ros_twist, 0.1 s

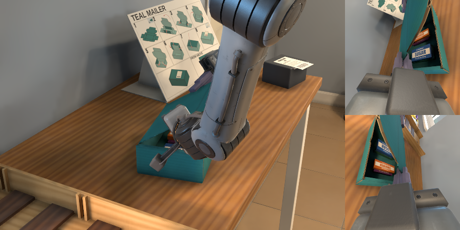R 365 -111 983, 51 77 -38, 57 2 82, 4. L 385 99 981, 37 -86 -36, -57 10 -81, 7. Base. Camera 220 1016 1457, 17 -89 -43, -98 -18 0

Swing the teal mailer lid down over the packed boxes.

right_twist: {linear: {x: 0.000, y: 0.000, z: 0.000}, angular: {x: 0.00, y: 0.00, z: 0.00}}
right_gripper: {position: 0.000}
left_twist: {linear: {x: 0.000, y: 0.000, z: 0.000}, angular: {x: 0.00, y: 0.00, z: 0.00}}
left_gripper: {position: 0.019}
cmd_vel: {linear: {x: 0.000, y: 0.000}, angular: {z: 0.00}}
